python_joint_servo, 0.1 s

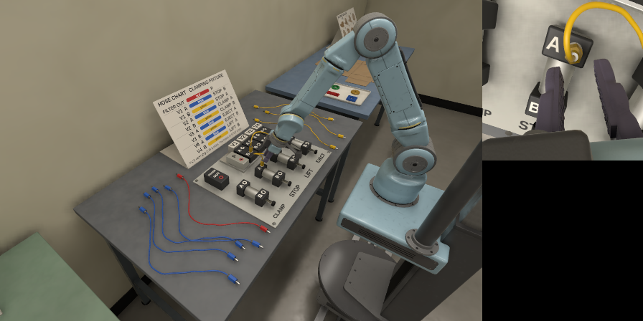R joints -15 27 9 126 -12 5 1, 497 191 98, 34 20 -92, 51 -86 0, 26. Torso joints 510. Base. Camera 110 875 747, 46 -61 -64, -81 -59 -1
arm.servo_j([-0.269, 0.479, 0.150, 2.194, -0.202, 0.084, 0.013])
arm.gripper.move(0.026)
torso.move(0.510)
base.move(0.000, 0.000, 0.000)

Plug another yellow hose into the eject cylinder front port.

arm.servo_j([-0.175, 0.362, 0.238, 2.194, -0.219, 0.246, -0.056])
